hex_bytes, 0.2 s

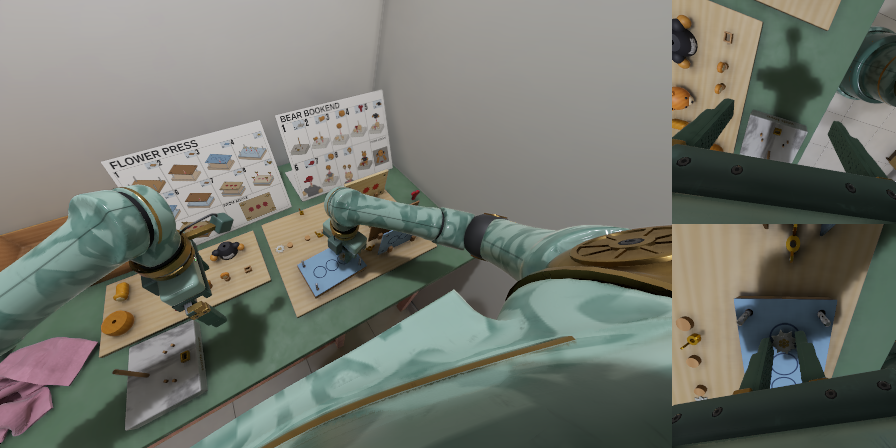R 21 563 325, 1 100 1, 72 0 -69, 27. L -236 407 156, 0 100 0, 55 0 -84, 110. Base. Camera 1441, 0 79 61, 100 0 0

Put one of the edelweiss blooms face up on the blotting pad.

7FF7FA83B800800800D7C800800800800800800000800800800
